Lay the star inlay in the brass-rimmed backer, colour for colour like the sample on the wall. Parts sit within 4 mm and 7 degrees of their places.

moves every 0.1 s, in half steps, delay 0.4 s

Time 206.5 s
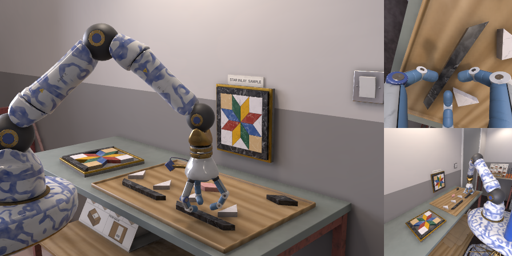C512 R503614515499600500575500566040t500472632i524514632m476514633e441502530

hold
R498500500
Rt500504500i498499500m502499500
Rt500509500i493496500m507496500
Rt500511500i490494500m510494500
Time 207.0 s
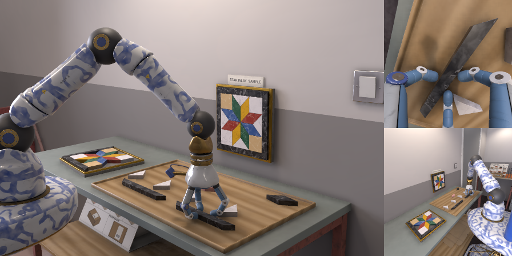C512 R503619515499600500574501567040t500472632i524514632m476514633e442505531

Rt500499500i499500500m501499500
Rt500499498i499498498m501499498
Rt500502496i498496495m503497495
Rt500504497i497496496
Rt500506498i495496497m505496497
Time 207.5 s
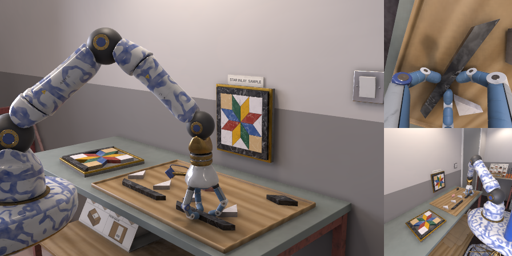C512 R502619515499600500574501567028t500479634i518512633m481512634e442504531

hold
Rm503497499
Ri497497499
R500496500
R502490500
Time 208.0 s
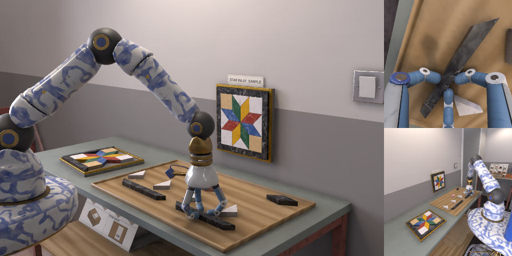C512 R502619515499600500574501567026t500477632i517511630m483511630e442504531

R500480500
R500468500
R500454500
R500448500
R500464500
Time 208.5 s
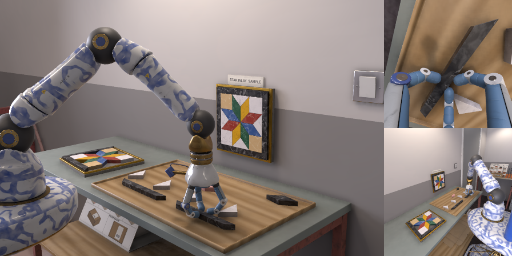C512 R503618515499600500574501567024t500478632i515511631m484511630e442504531

R500486500
hold
hold
R487496528
R472492557502502500500
